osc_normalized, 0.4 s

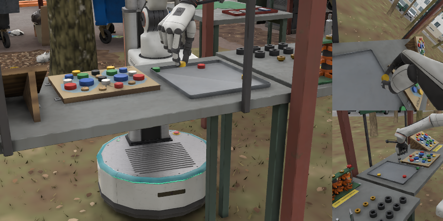R 672 -57 84, 0 1 -100, 63 -78 -1, 12, tips 21 44 177, 21 91 179, 10 64 89, -15 60 80, -31 60 72. Camera 2175 -516 483, -90 24 -35, 26 97 -1

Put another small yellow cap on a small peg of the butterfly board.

[0.051, -0.555, 0.001, 0.003, -0.001, -0.292, 1.00, 0.000, 0.000, 0.000, 0.000, 0.000, 0.000, 0.000, 0.000, 0.000, 0.000, 0.000, 0.000, 0.000, 0.000, 0.000]
